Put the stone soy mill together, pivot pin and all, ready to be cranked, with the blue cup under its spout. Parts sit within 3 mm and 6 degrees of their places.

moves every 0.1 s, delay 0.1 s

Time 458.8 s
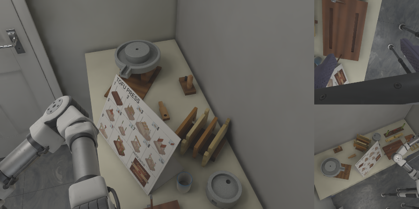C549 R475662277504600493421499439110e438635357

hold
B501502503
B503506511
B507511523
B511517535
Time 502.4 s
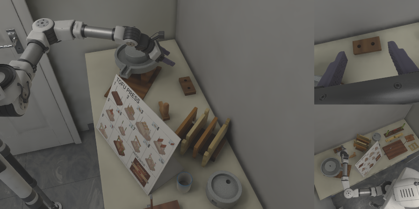C549 R517697490572567519526500404071e383656488

R533505454499497503500
R531505454499497502500
R530506453499497502500
R529507452499497503500
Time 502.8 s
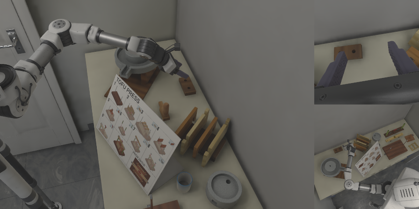C549 R530699470568570522531500405071e401654483

R528507451499497503500
R527508451499497502500
R525508450499497502500
R524508450499497503500
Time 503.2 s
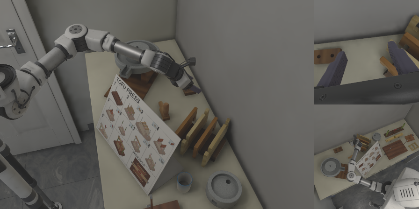C549 R542703448564573524536500407071e424655472

R523508449499497503500e539499469
R521509448499497502500
R520510448499497502500
R518511448499497502500
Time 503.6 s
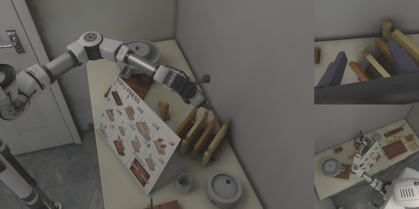C549 R550706429560576526540500408071e436655462

R517511447499497502500
R516511446499497502500
R514512446499497503500
R513513447499497503500
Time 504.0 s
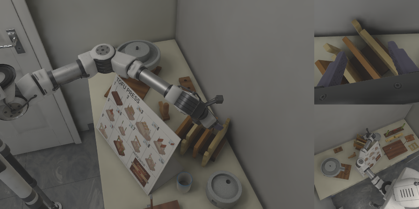C549 R557710407556578527544500410071e449658445

R511515447499497502500
R510516446498497502500
R508517446498497502500
R507519447499497502500
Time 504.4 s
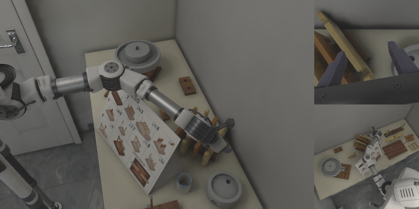C549 R561717385552581528548500412071e458662425

R505522448499497502500
R503525450499497502500
R501529458498497502500
R500529468499497501500
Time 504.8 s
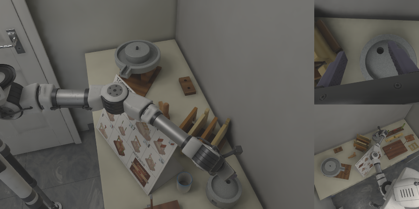C549 R563726364548583529552500414071e462667403

R500524482499498501500
R500517490
R500508497
R500503499
